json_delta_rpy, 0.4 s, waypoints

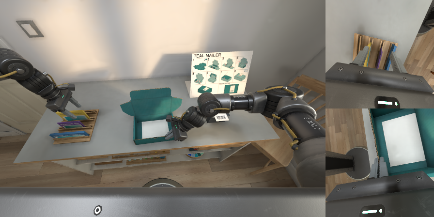R 394 -25 59, -7 54 -84, 99 14 1, 3. L 489 454 164, 3 -18 -98, -100 -10 -1, 62. Base. Head 0 53. Camera 124 1 665, 61 0 -79, 0 -100 0

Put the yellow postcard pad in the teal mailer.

{"right": {"position": {"x": -0.5, "y": -0.6, "z": -4.0}, "rotation": {"roll": 0.1, "pitch": 0.2, "yaw": 0.1}, "grip": 0.00}, "left": {"position": {"x": 33.4, "y": 76.0, "z": -0.8}, "rotation": {"roll": 0.6, "pitch": 0.6, "yaw": 0.0}}}
